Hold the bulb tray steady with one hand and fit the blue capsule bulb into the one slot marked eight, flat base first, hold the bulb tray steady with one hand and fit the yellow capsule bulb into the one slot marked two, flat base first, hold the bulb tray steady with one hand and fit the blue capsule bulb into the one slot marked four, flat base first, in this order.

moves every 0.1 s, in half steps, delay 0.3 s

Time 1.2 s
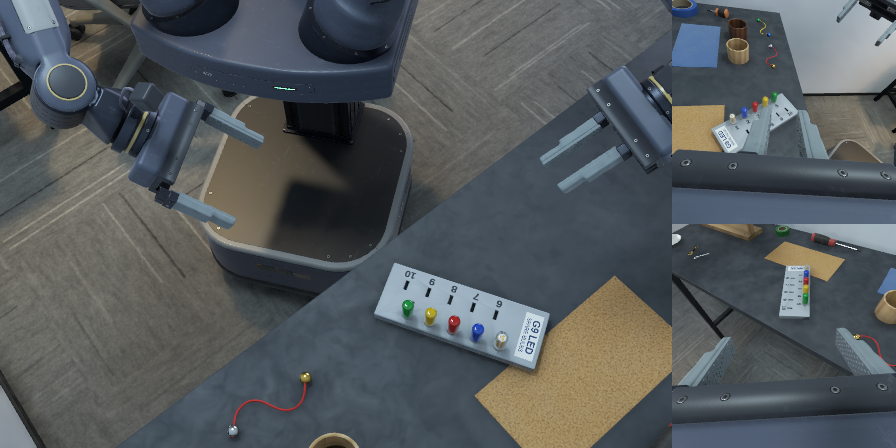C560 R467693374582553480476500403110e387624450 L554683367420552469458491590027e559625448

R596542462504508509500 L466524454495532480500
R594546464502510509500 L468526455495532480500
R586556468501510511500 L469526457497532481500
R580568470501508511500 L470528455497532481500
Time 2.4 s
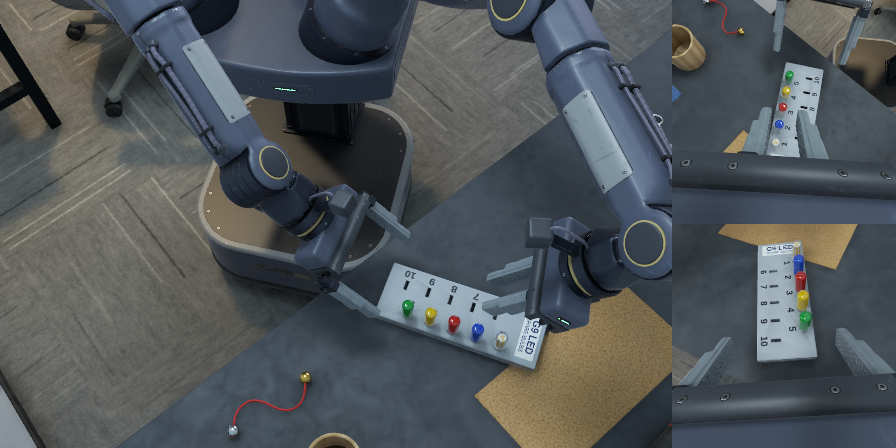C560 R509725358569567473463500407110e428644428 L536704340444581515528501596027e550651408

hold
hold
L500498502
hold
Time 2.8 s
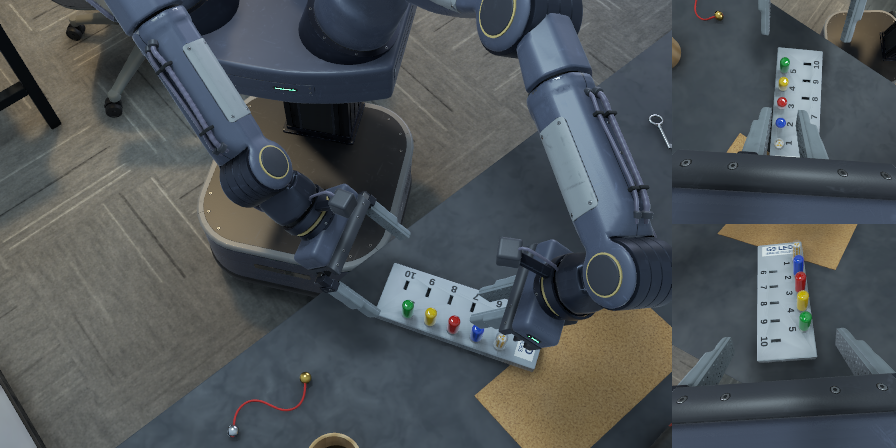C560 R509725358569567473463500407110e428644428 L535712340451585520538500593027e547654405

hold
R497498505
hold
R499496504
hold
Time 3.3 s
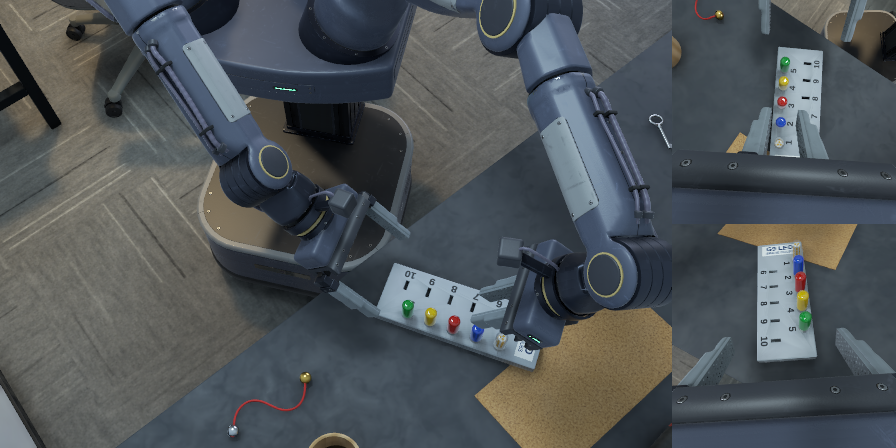C560 R509725358569567473463500407110e428644428 L535712340451585520537500593027e547654405

R500498502
R500506500 L497502503
R511534497 L495518503
R520560493499500498500 L495536503
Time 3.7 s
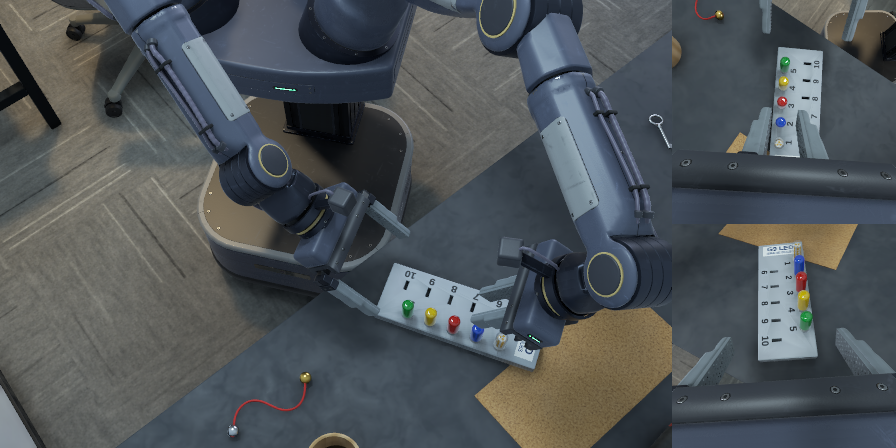C560 R509725358569567473463500407110e428644428 L536712340451585520537500593027e547654405

R520564493 L496546501498500500500
R511548497 L498542501
R504524501 L497524503499500498500
R500508502
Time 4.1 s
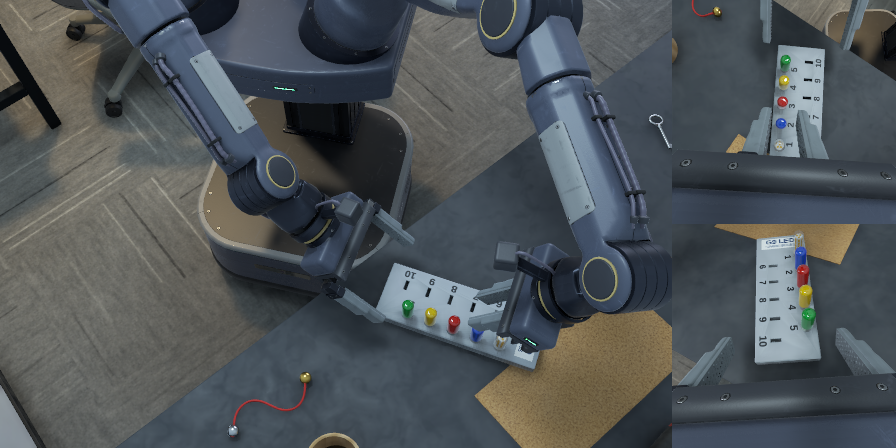C560 R511731357570567473463500407110e430649425 L535716340451585520537500593027e548655404

hold
hold
hold
hold
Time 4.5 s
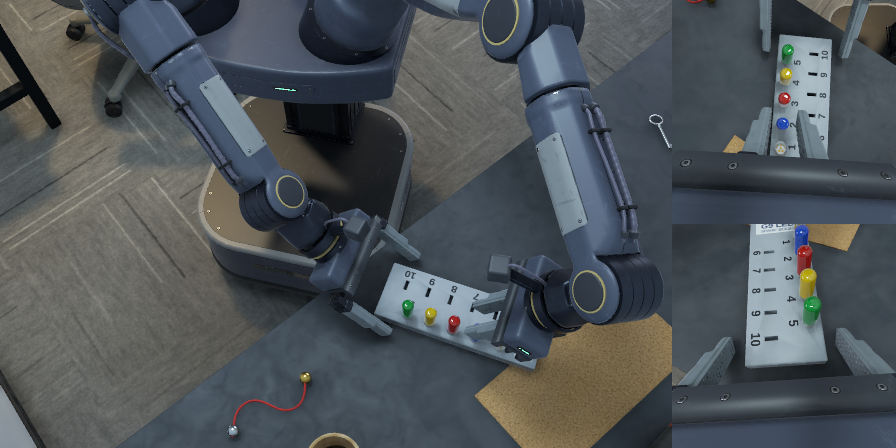C560 R513738357570566472463500407110e430654422 L535722340452585520537500593027e548656404

hold
L497496505
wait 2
L500498502
R500498502500500500460
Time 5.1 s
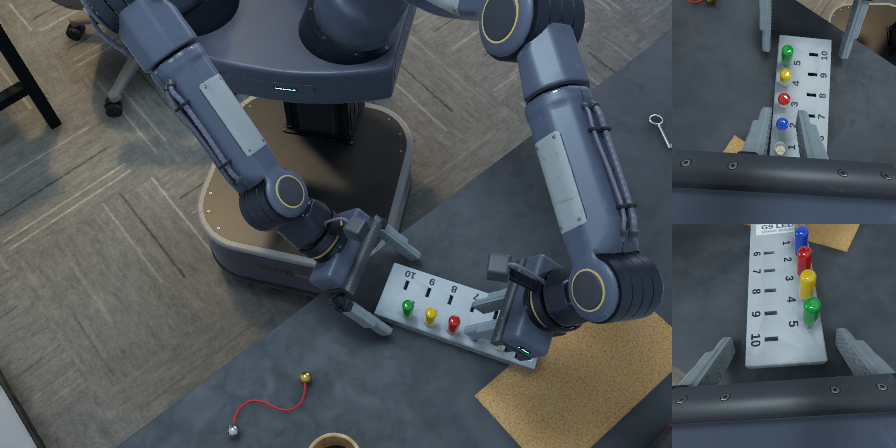C560 R513738357570566473463500407110e430654422 L534722340452585519537500593027e548656404

R500498502500500500460 L500508502
R500498502500500500460 L500524502e509520496
L500536502e510524494
R498498501500500500460 L501536504
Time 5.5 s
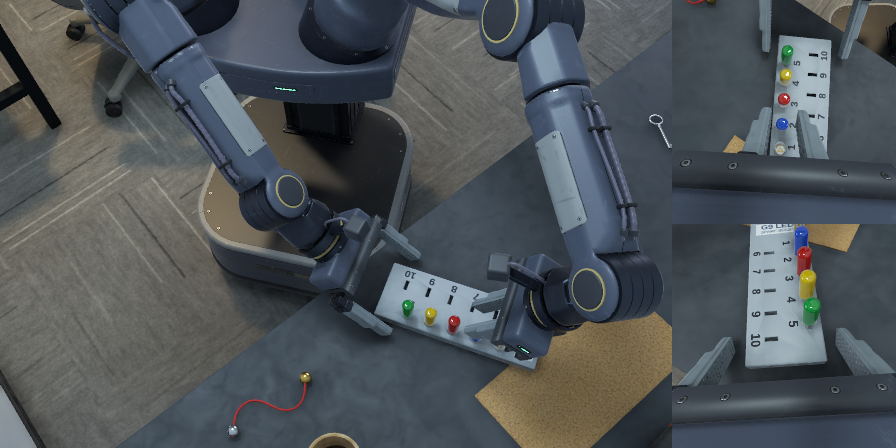C560 R513738356570566473463500407110e430654422 L535722340452585519537500593027e548656404

R497498503500500500460 L499528504
R497498503500500500490 L499524504
R499498504500500500490 L500516502
R500498502500500500490
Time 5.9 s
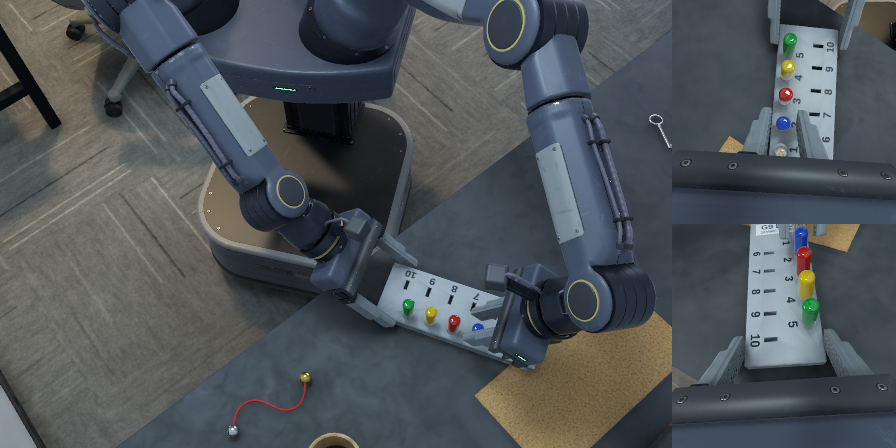C560 R513738356570566473463500407084e431654422 L535729340452585520537500593027e550659404

hold
hold
hold
hold
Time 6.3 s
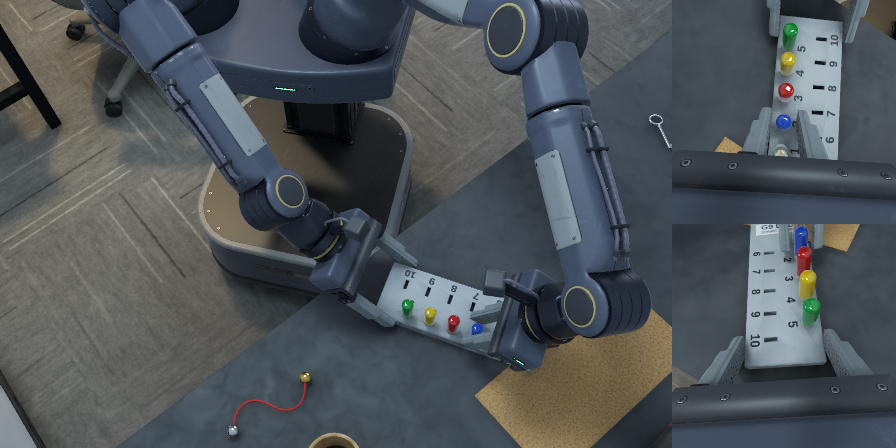C560 R513738357570566473463500407084e430654422 L535732340452585520537500593027e550660403

L498498501500500500492
hold
L497498503500500500492
hold
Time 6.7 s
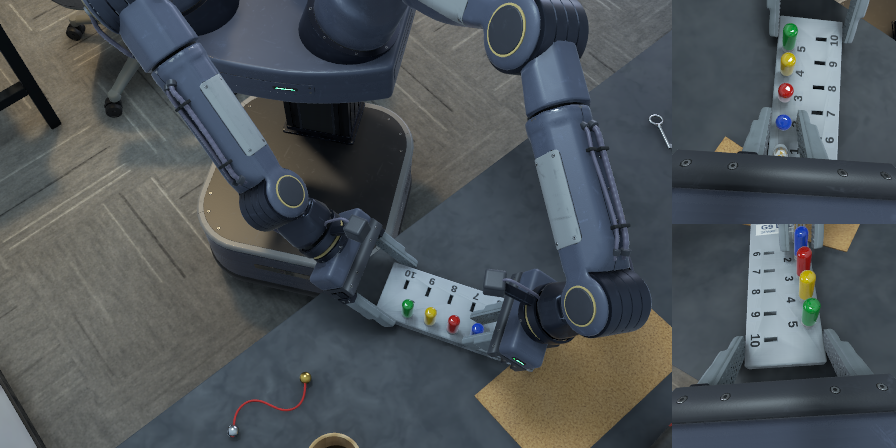C560 R513738357570566473463500407084e431654422 L535732340452585520537500593027e550660403

L500496502500500500492
L500498502
hold
L499498504500500500492
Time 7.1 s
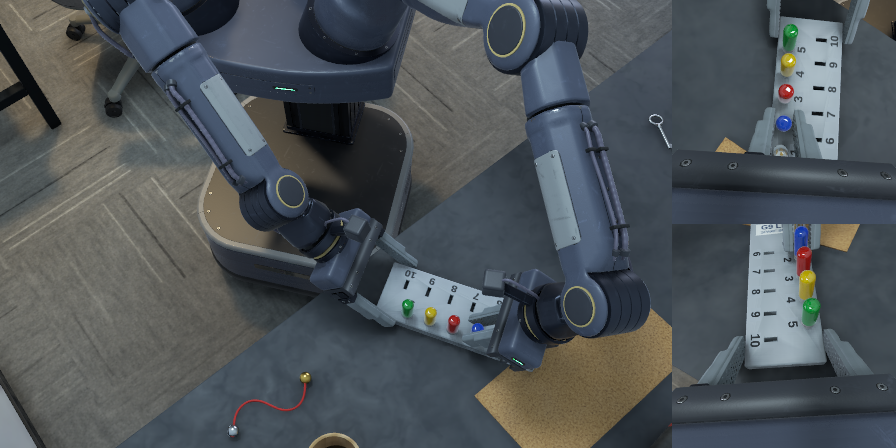C560 R513738357570566473463500407084e431654422 L535732340452585520537500593019e550660403

L499498504500500500493
hold
L500494502498500500494
L500482502
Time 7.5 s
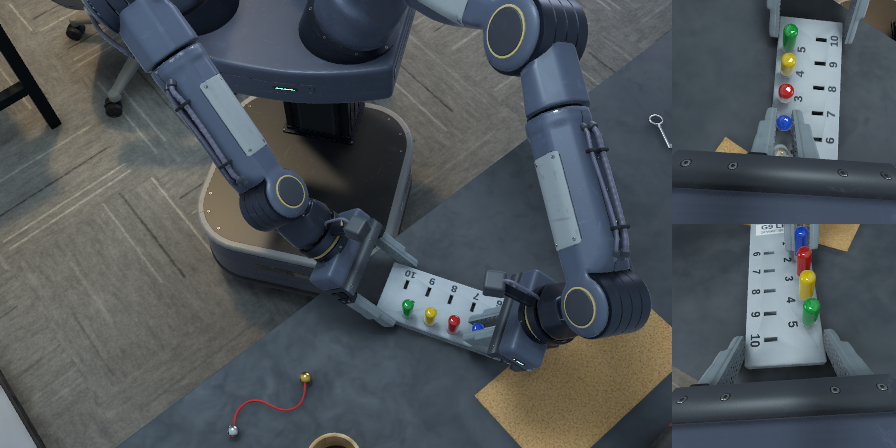C560 R513738357570566473463500407084e431654422 L535732340452585520537500593015e550660403

L498466501500498500500
L498454501500490500500
L498452501500482500500
L497460503500472500500
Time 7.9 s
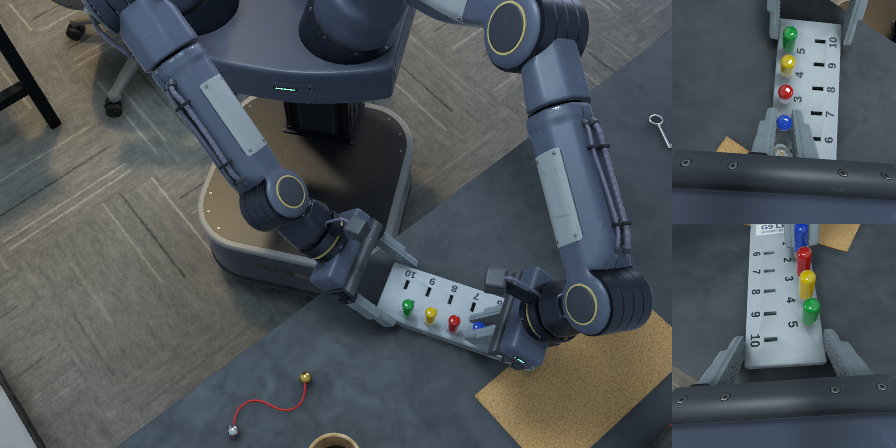C560 R513738356570566473463500407084e431654422 L535730340452585519537500593015e550660404

L497474503500464500500
L497478505500458500500
L494480509498460501500
L490486514498460500500
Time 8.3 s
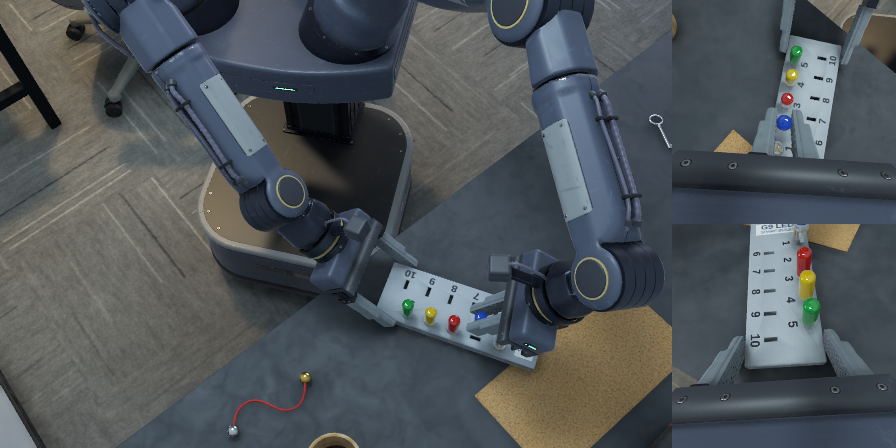C560 R513738357570566473463500407084e431654422 L534722340449585512523500597015e551653407

L492490516500460500500
L489494518500460500500
L491496518500460500500
L491496518498460500500
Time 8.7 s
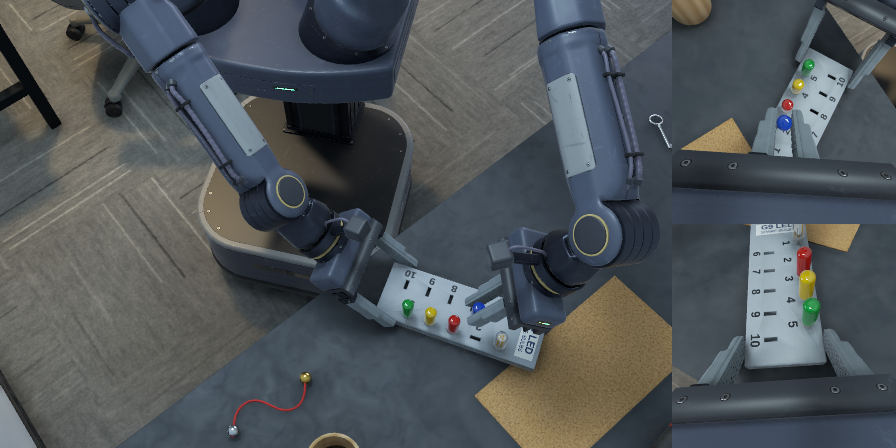C560 R513738357570566473463500407084e431654422 L533719342448585496493500600015e553643416

L491496518498460500500
L489498518500460500500
L489498518500460500500
L491498518500460500500
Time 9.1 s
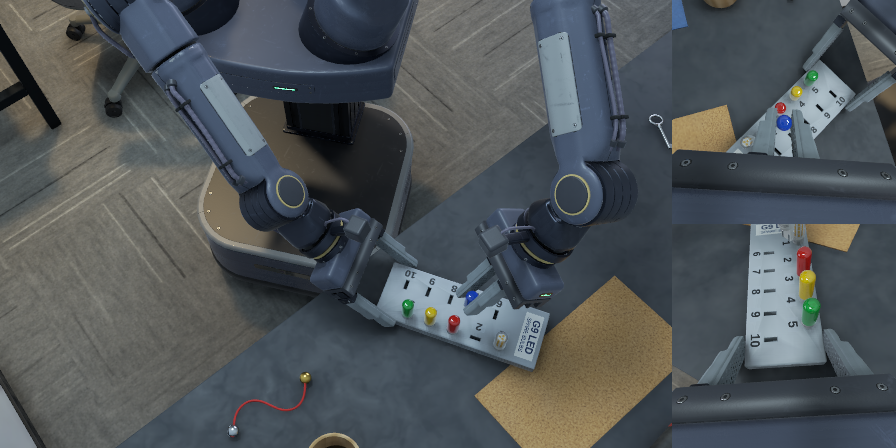C560 R513738357570566473463500407084e431654422 L532718345451585481465501594015e552633424

L491498520498460500500
L491500518498460500500
L491500518500460500500
L494504517500460500500
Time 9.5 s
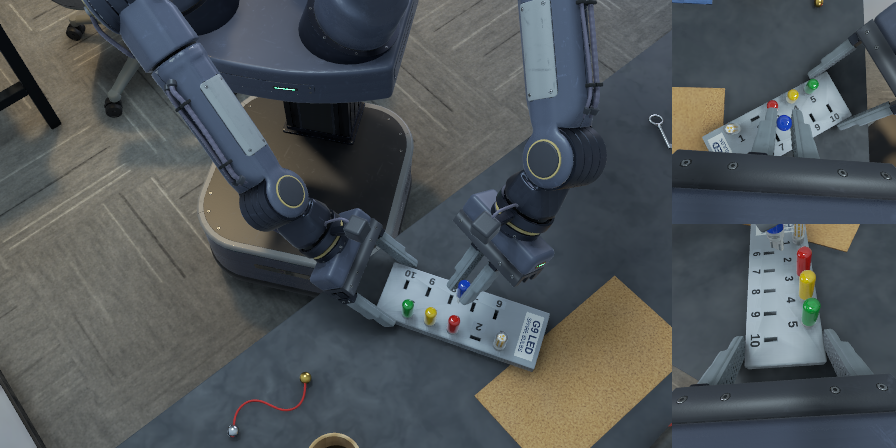C560 R513738357570566473463500407084e431654422 L530719348458585468440501580015e549626432

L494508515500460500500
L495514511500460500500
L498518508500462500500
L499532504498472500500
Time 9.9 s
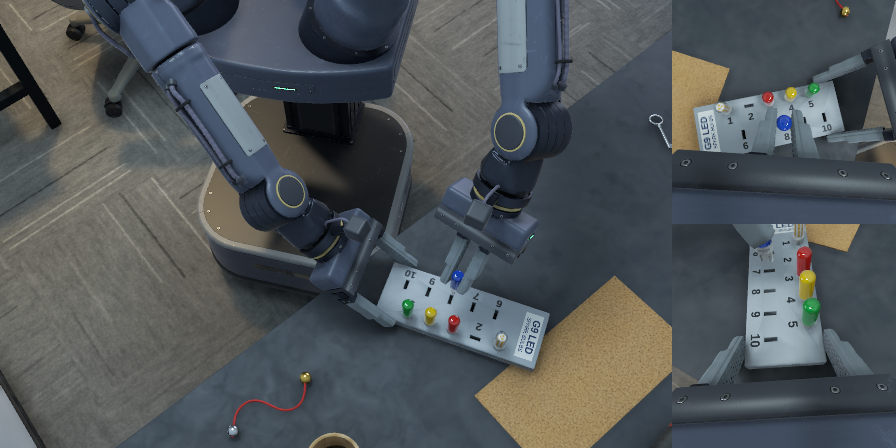C560 R513738357570566473463500407084e431654422 L529720351469585457420501559015e545621437

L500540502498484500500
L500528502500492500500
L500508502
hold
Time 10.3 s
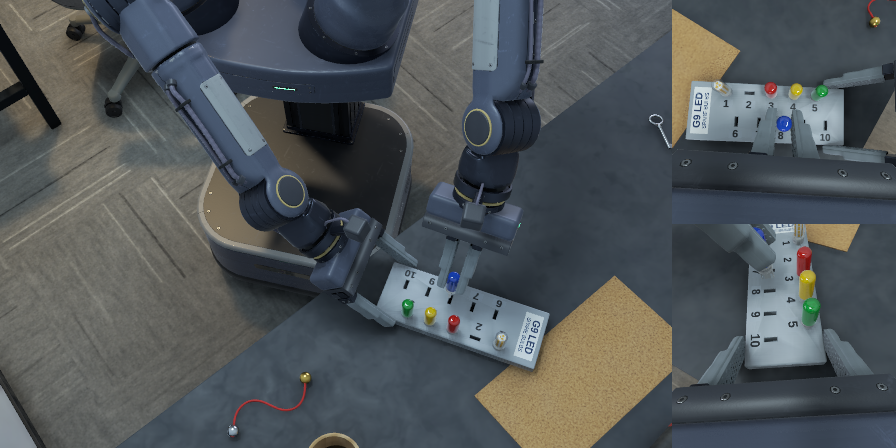C560 R513738357570566473463500407084e431654422 L528725352480585451408501539015e541619437

hold
L498500501509502496500
L500502502516500492500
L500502502514500493500
L500504502
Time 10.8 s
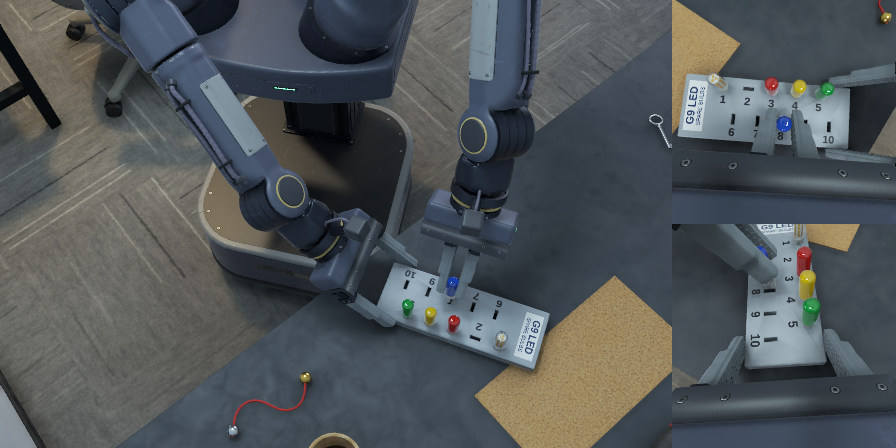C560 R513738357570566473463500407084e431654422 L528728352481585450407501537015e542620435

L500508502
L500510502
L500510502
L499512504
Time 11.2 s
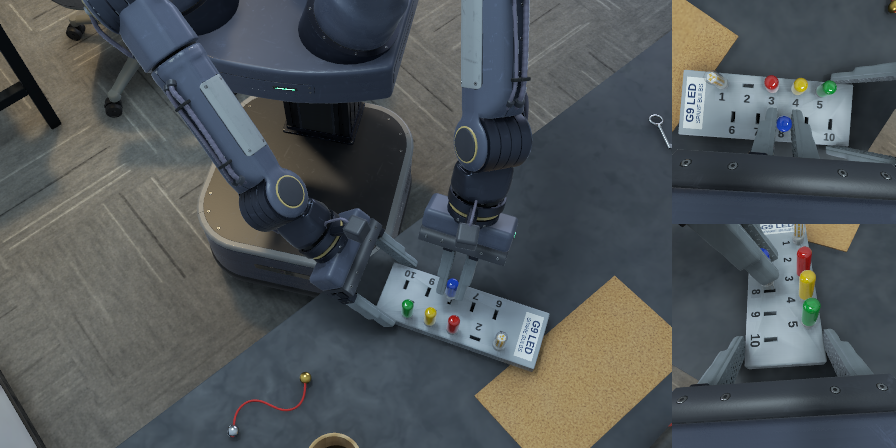C560 R513738356570566473463500407084e431654422 L528729352484589458407501537015e537620432

L499510504e508508492
L498510501e508508494
Le504506493
hold
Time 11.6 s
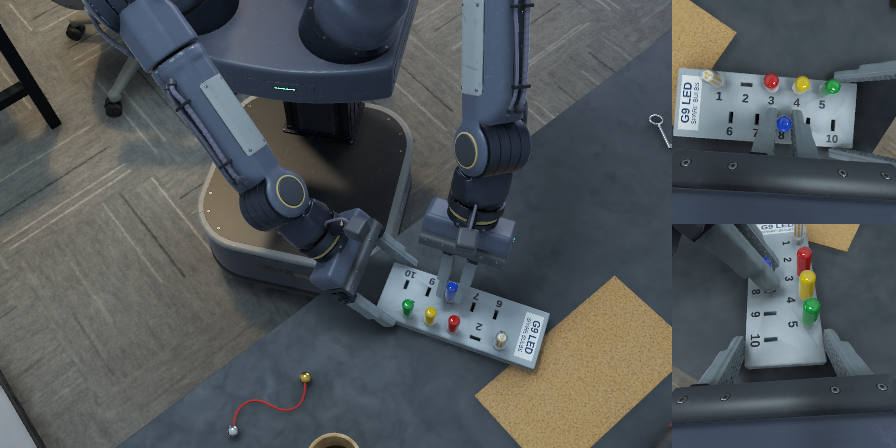C560 R513738357570566473463500407084e431654422 L529731352484589458407501537015e537621430

hold
hold
L499502504500500500512
hold
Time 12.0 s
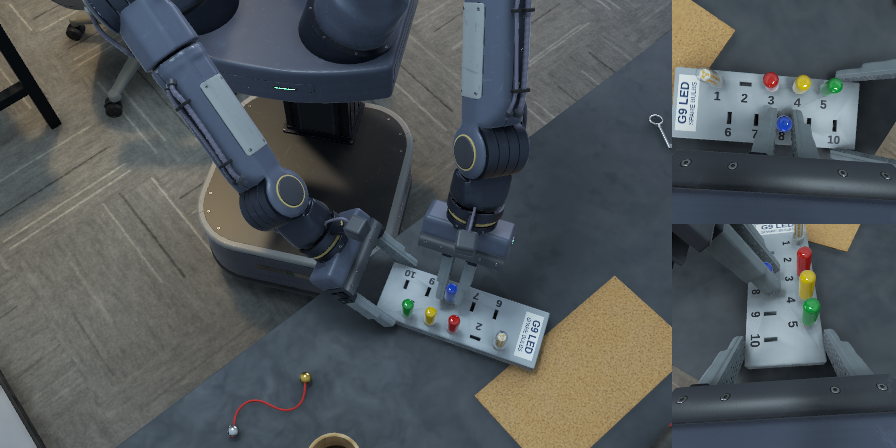C560 R513738357570566473463500407084e431654422 L528732352484589458407501537015e538622430

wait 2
L500494500500502500500
L498480501500510500500
L498468501500522500500
L497466503500532502500
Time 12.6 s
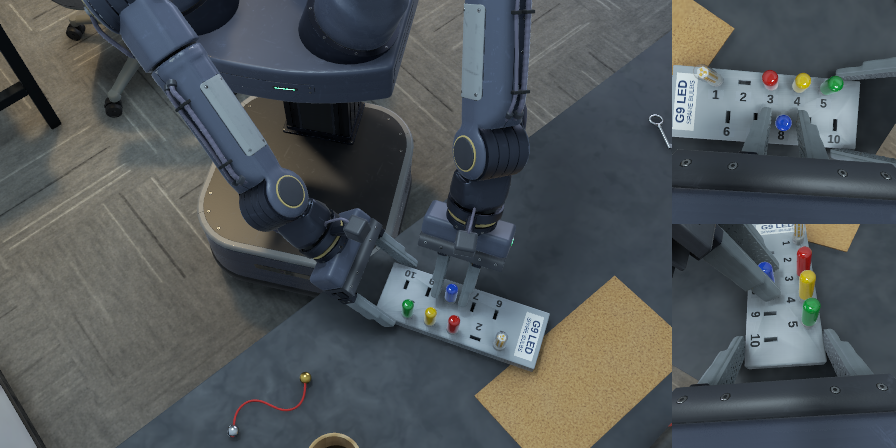C560 R513738357570566473463500407084e431654422 L528733352484589458407501537027e538622430

L497472503500536502500
L497474503500538502500
L495474503500538502500
L494474500499540504500
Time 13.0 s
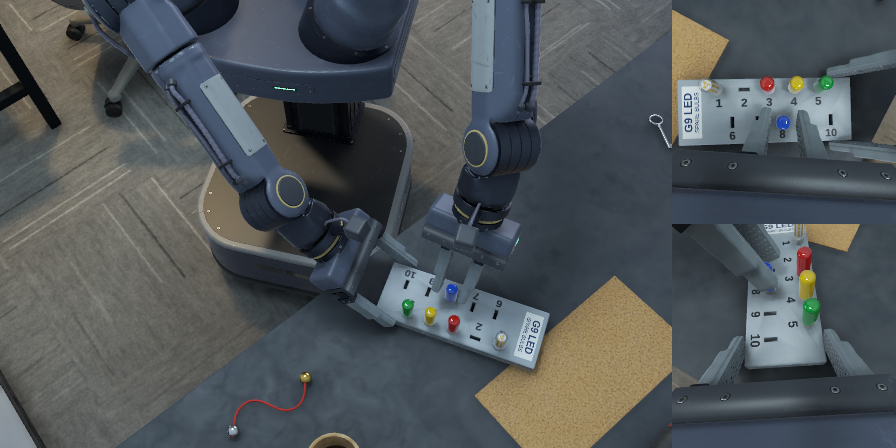C560 R513738357570566473463500407084e431654422 L528728352478589461413500550027e541622432

L490478498499540504500
L487482493500538502500
L484486490498538501500
L482492489498538501500
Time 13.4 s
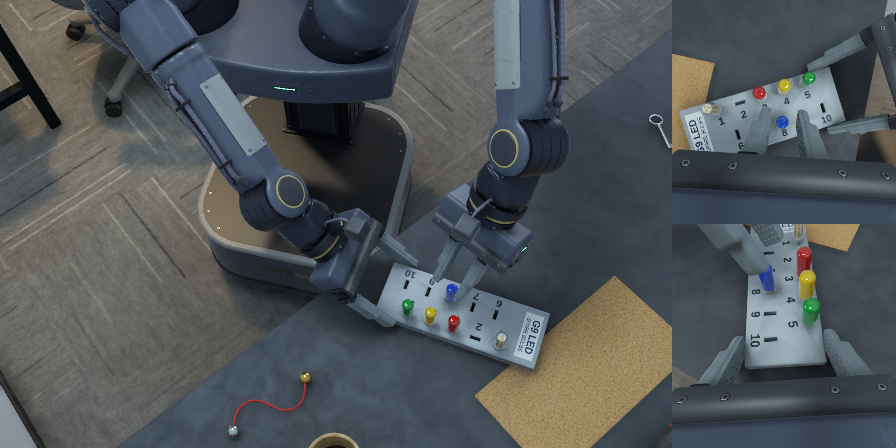C560 R513738357570566473463500407084e431654422 L528723352466589468430499572027e545623433

L483496487500538502500
L481498487500538502500e513534466
L481498487500540502500
L482502489500538502500
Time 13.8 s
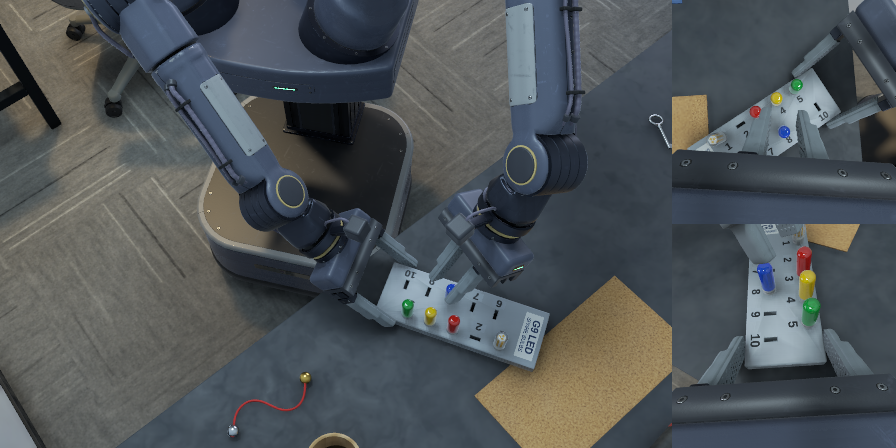C560 R513738357570566473463500407084e431654422 L525721350458588478453500588027e547626429

L482506489500538502500
L487512493499538504500
L493516496499538504500
L498520501500538502500
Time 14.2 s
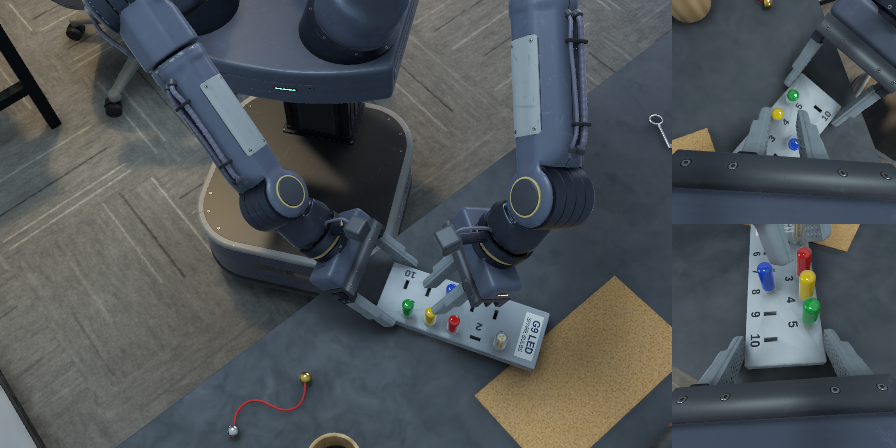C560 R513738357570566473463500407084e431654423 L521721347452587491479499598027e549633422

L497522503500538502500
L499522504500538502500
L499522504500538502500
L499526504498532501500
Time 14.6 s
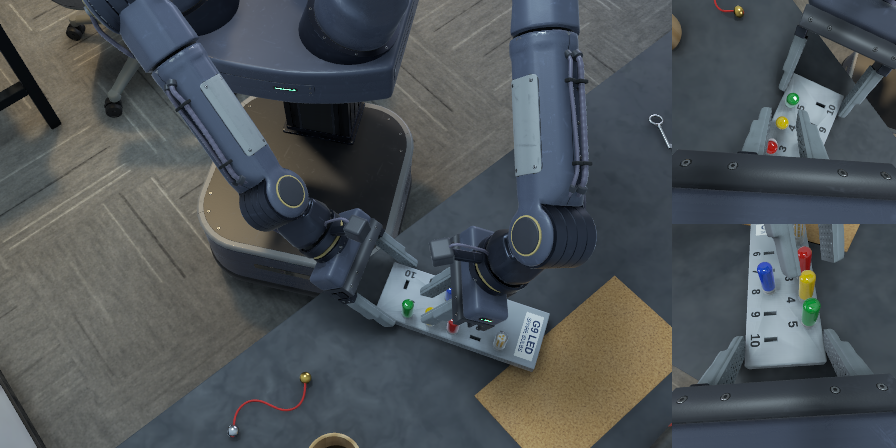C560 R513738357570566473463500407084e431654423 L520724346449586504507499600027e549641415

L499528504498524501500
L499518504500512500500
hold
hold
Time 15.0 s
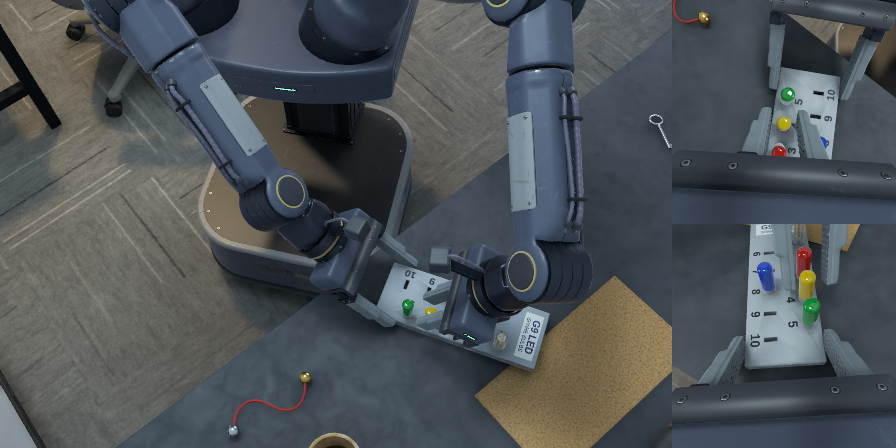C560 R513738357570566473463500407084e431654423 L520730346451585517533500595027e548649409

hold
L500498502500500500492
hold
L498498501500500500492
hold
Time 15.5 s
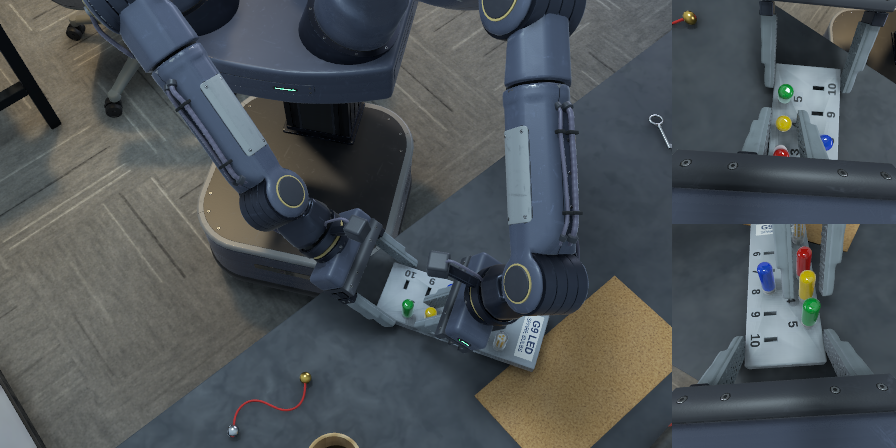C560 R513738357570566473463500407084e431654423 L520732346452585520538500593027e548651407

L497498503500500500492
L499498504
hold
hold
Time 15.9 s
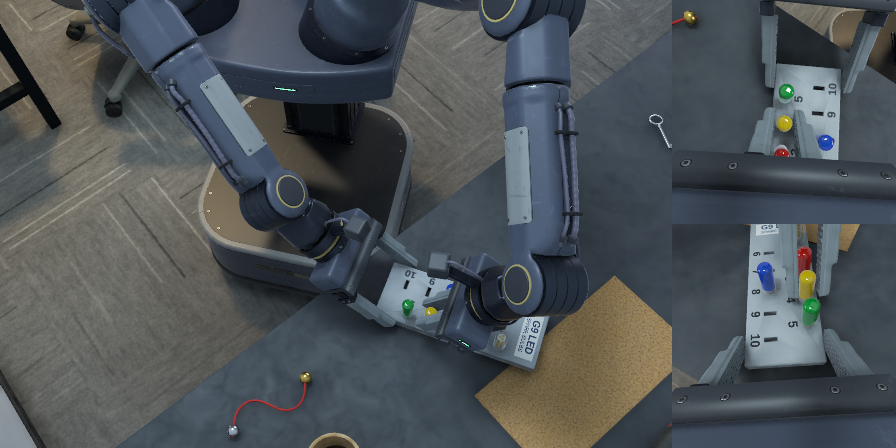C560 R513738357570566473463500407084e431654423 L520732346452585520538500593019e548651407

hold
L500498502498500500493
hold
hold
L500490502
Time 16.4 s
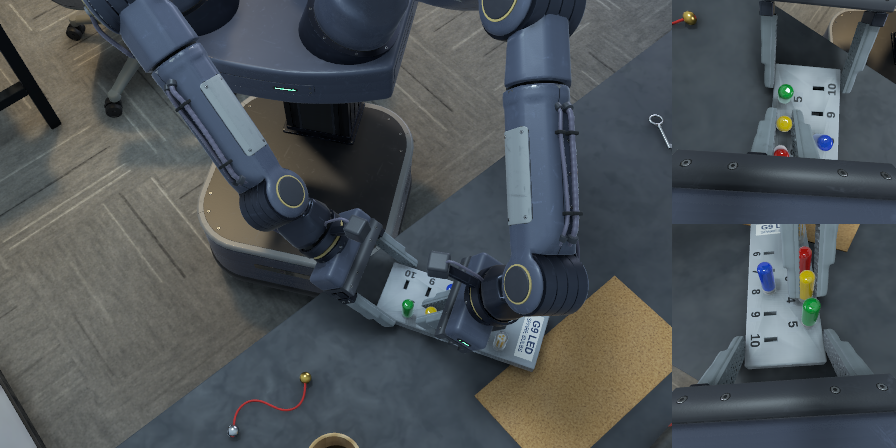C560 R513738357570566473463500407084e431654423 L520732346451585520538500593015e548651407

L498476501
L498456501
L497440503
L506432500
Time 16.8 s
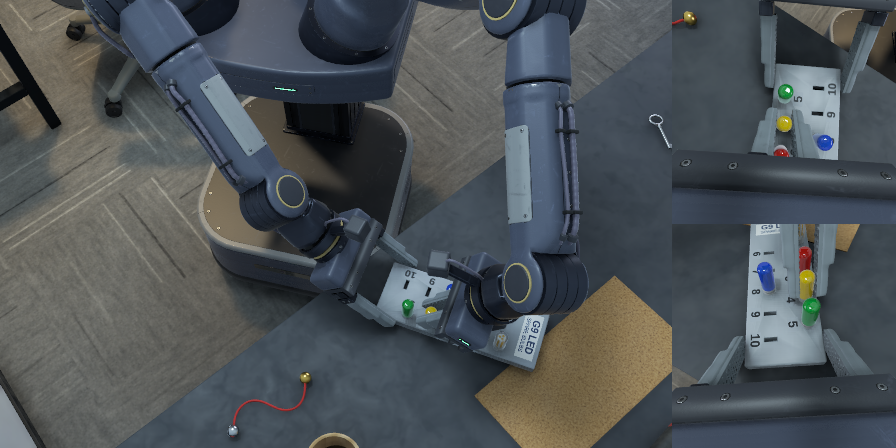C560 R513738357570566473463500407084e431654423 L520732346451585519538500593015e548650407

L522436493
L541456485
L557478477
L559508478
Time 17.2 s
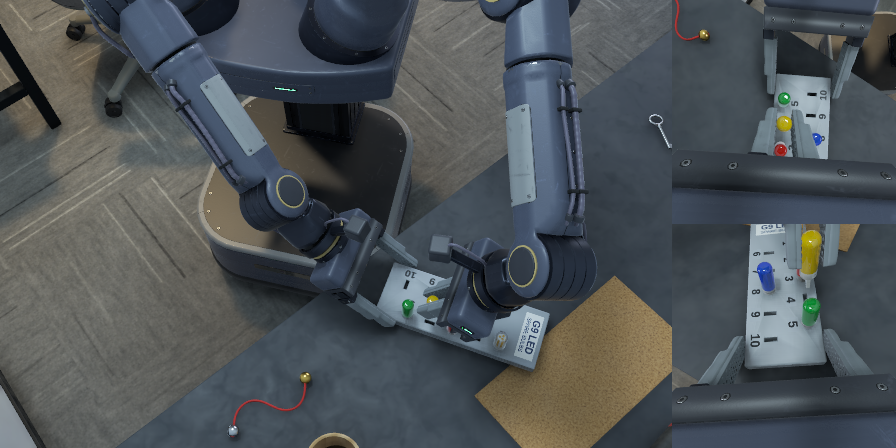C560 R513738357570566473463500407084e431654423 L520721346452586519538501593015e547646410

L548536483
L527552490
L511554499
L501542502
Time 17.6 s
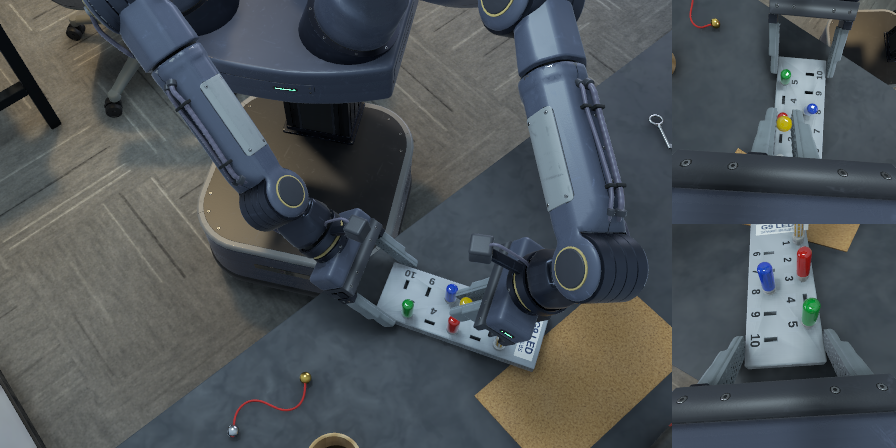C560 R513738357570566473463500407084e431654423 L531716342451585519538501593015e548651407

L497520503
L498504501500500500500
hold
hold
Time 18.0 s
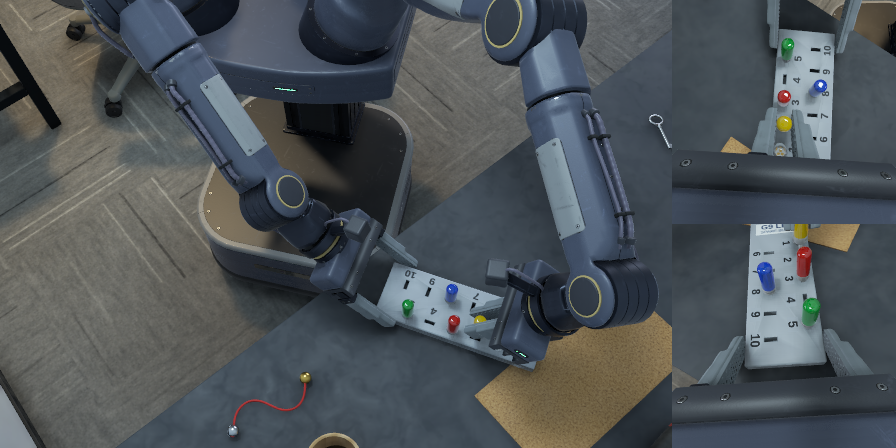C560 R513738356570566473463500407084e431654423 L535727340451585520538500593015e549657404

L500500502500500498500
L500506502
L497510503
L499510504
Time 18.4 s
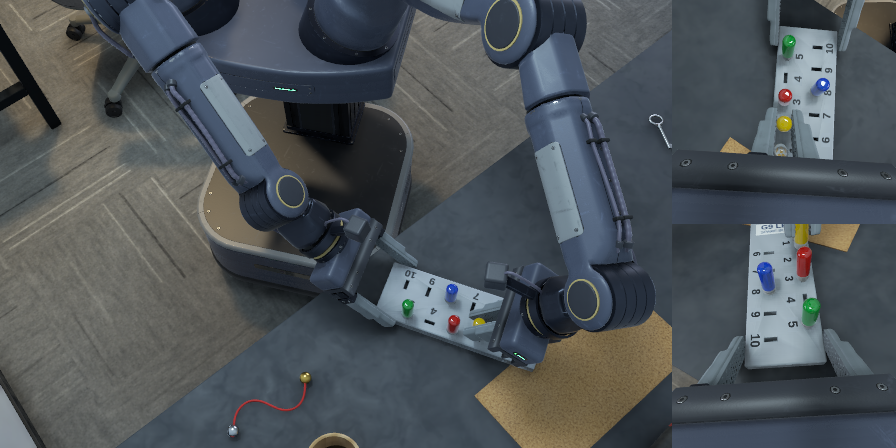C560 R513738357570566473463500407084e431654423 L534728340451585520538500593015e549658404

L500510502
L500512502
L500510502
L500508502
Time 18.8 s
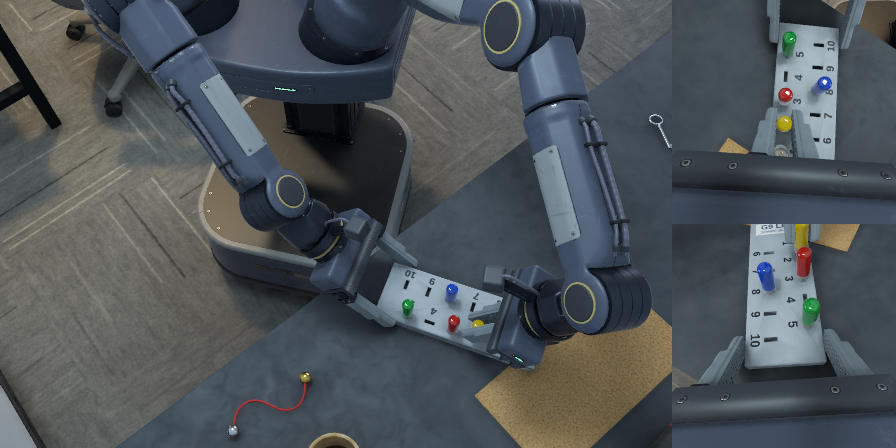C560 R513738357570566473463500407084e431654423 L534730340452585520538500593015e549659403

L499504504
hold
hold
L499502504500500500512
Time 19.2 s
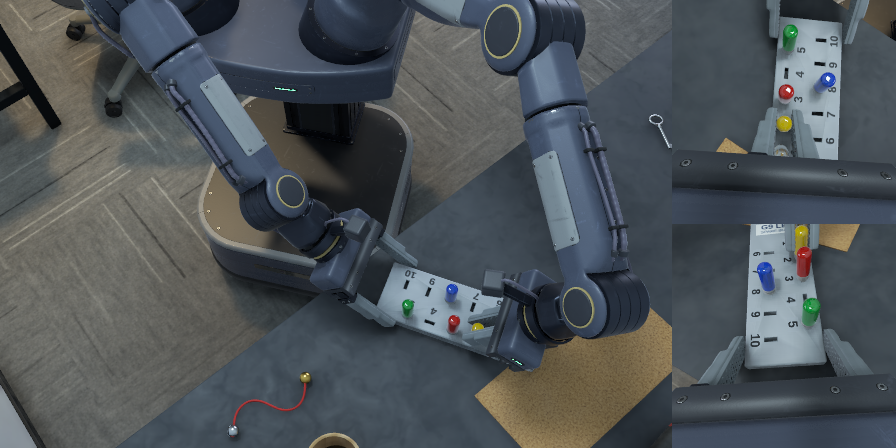C560 R513738357570566473463500407084e431654423 L535732340452585520538500593015e549660403

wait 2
L498502501500500498500
hold
L497498503
L499494504
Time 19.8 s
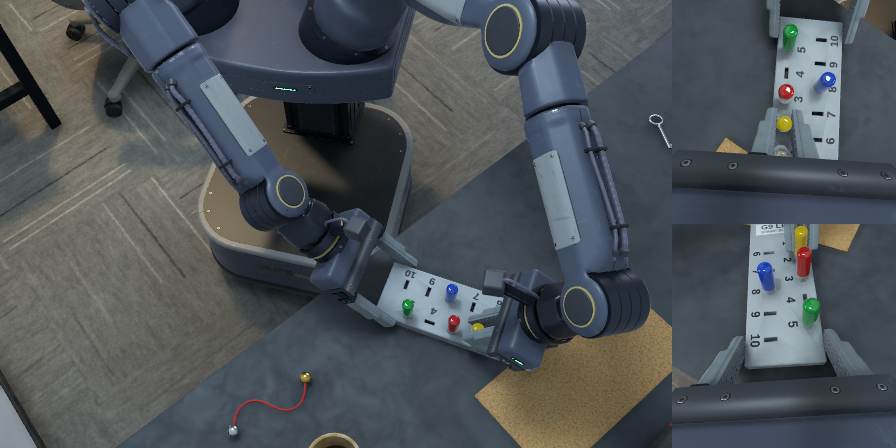C560 R513738357570566473463500407084e431654423 L535732340452585520538500593015e549660403

L500480502500490500500e509490513
L498464501498478500500
L498460501498468500500
L498466501500464500500
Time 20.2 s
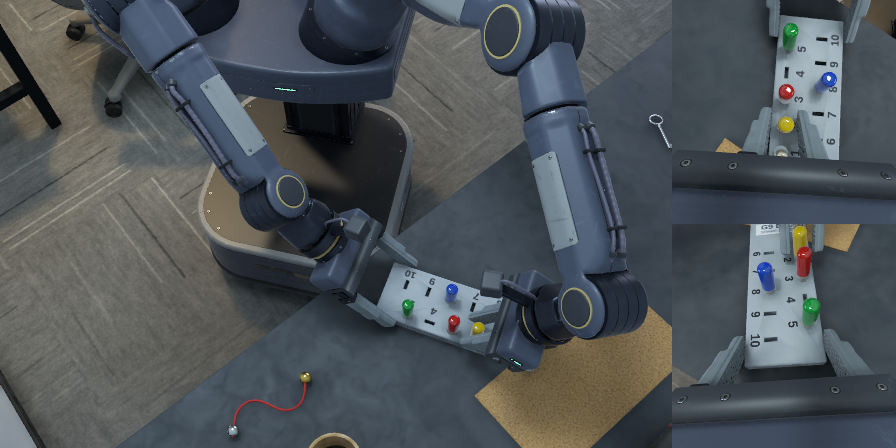C560 R513738357570566473463500407084e431654423 L534733340452586520538500593027e549660403

L498470501500462502500
L497472503500462502500
L496474509500460500500
L492478515500460500500
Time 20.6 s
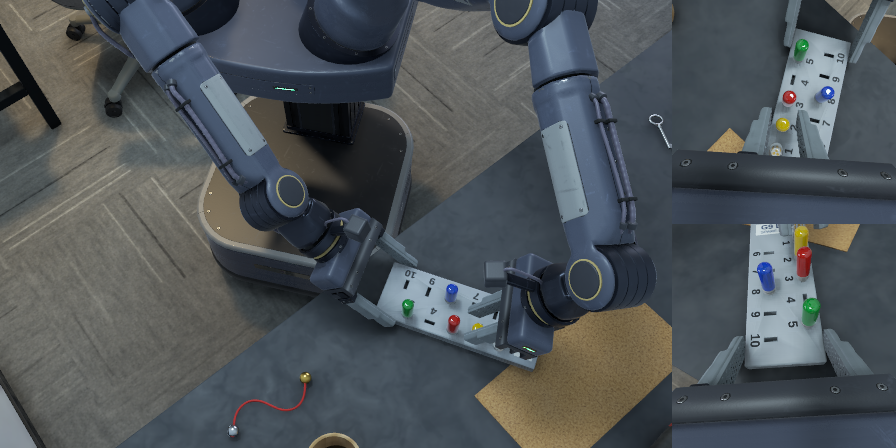C560 R513738357570566473463500407084e431654423 L534726340449586510518500598027e552652409

L488484522498460500500
L488492524498462500500
L487496526498460500500
L488498524500460500500
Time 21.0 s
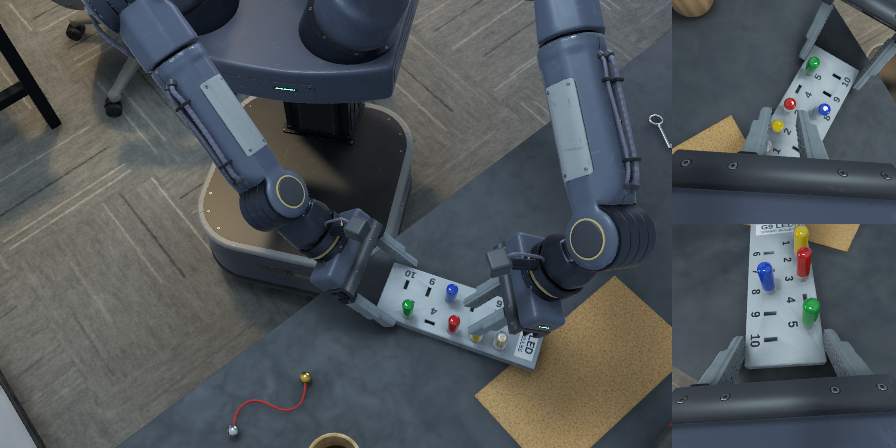C560 R513738357570566473463500407084e431654422 L533721341448585495490500600027e553642417

L488496524500462500500
L488496524500462500500
L489498526500462500500
L490500524498462500500
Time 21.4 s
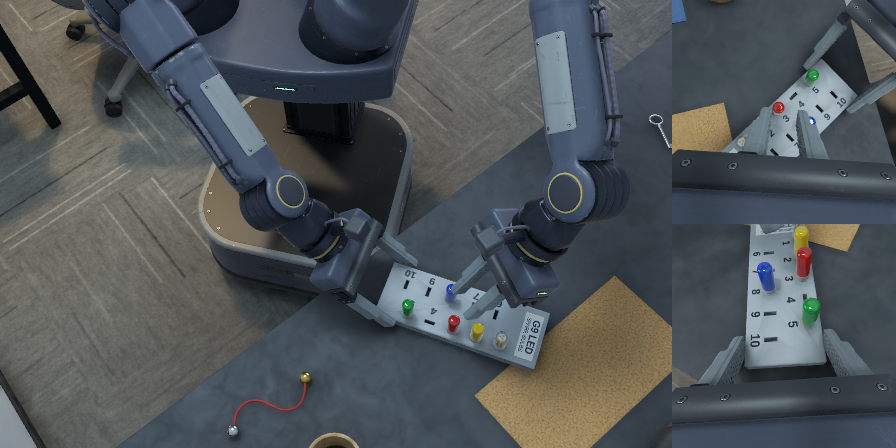C560 R513738357570566473463500407084e431654422 L531720346452585480462501593027e552632426

L489506520498462501500
L491514518500460500500
L495520511500462500500
L499524506500462500500
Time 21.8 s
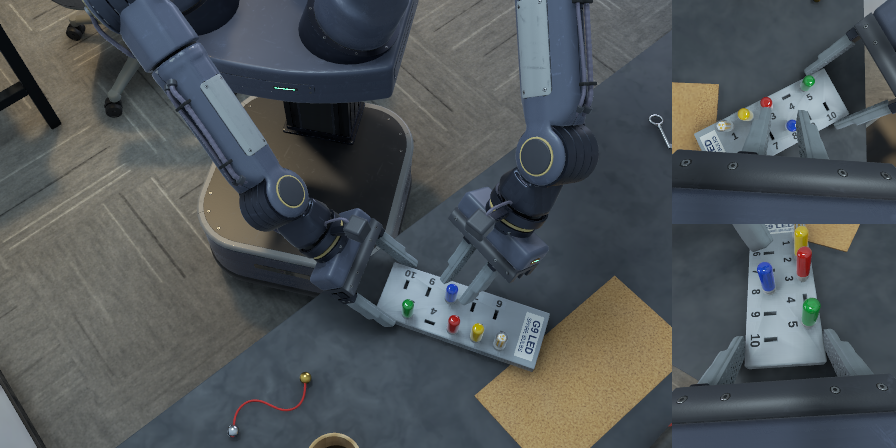C560 R513738357570566473463500407084e431654422 L529720350459585467439501579027e548625433

L501524502498460500500
L502526500498462500500
L500528500500470500500
L500532502500478500500
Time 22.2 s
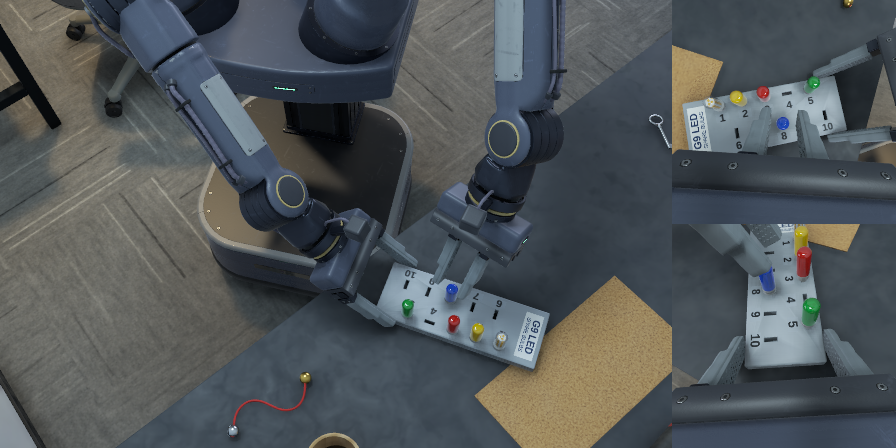C560 R513738357570566473463500407084e431654422 L528725352470585457419501558027e545622436

L500520502
hold
L500498502500500500500
hold
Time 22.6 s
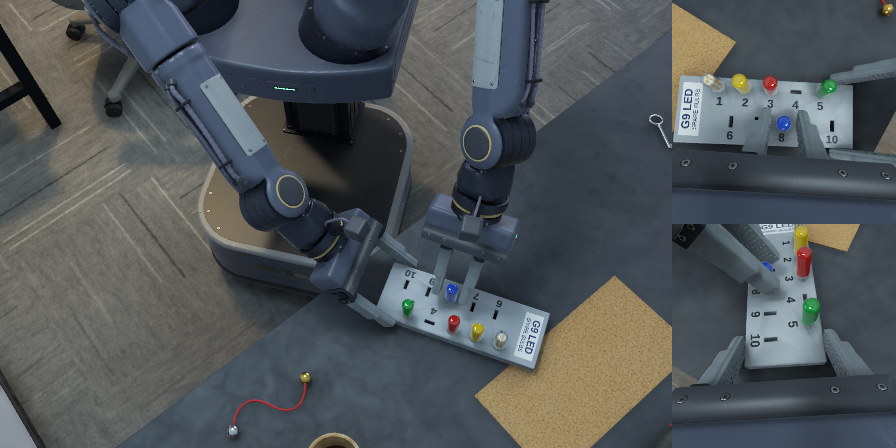C560 R513738357570566473463500407084e431654422 L528731352480585451408501539027e543622433

L500498502500500500492
hold
L500498502500500500492
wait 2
L497496503500500500492
hold
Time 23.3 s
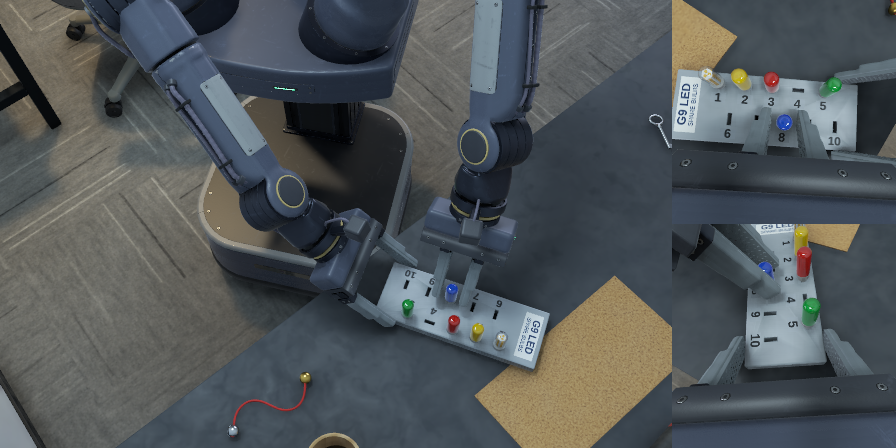C560 R513738357570566473463500407084e431654422 L529732352481585451407501537027e543623432

L500498502498500500493
hold
hold
L498494501
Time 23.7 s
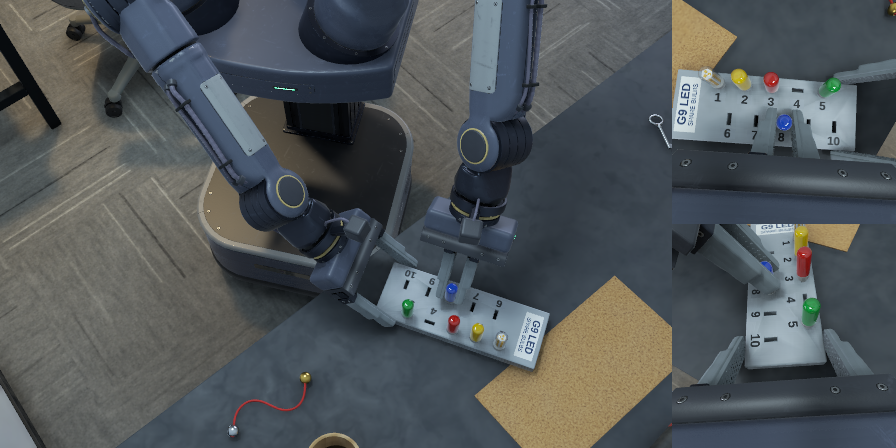C560 R513738357570566473463500407084e431654422 L528732352481585451407501537015e543622432

L498482501
L498470501500502500500
L497466503500512500500
L497468503500522500500
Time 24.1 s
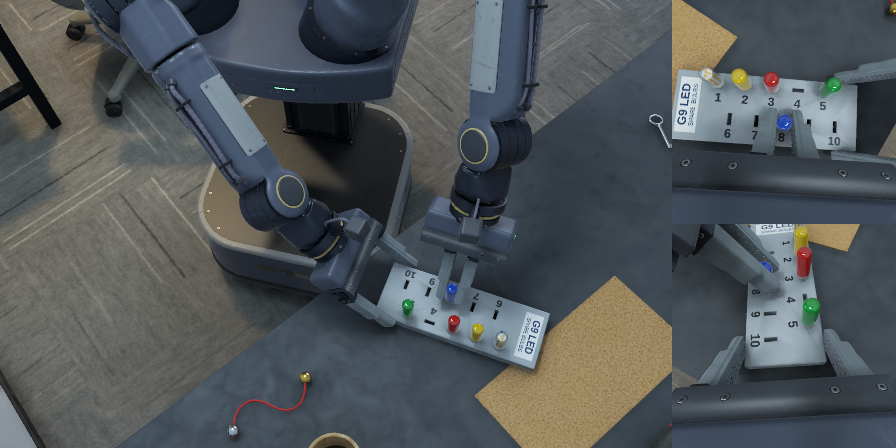C560 R513738357570566473463500407084e431654422 L528732352481585450407501537015e543623432

L499472504500532500500
L498476501500536500500e526510504
L496480501500538500500
L494484500500538500500
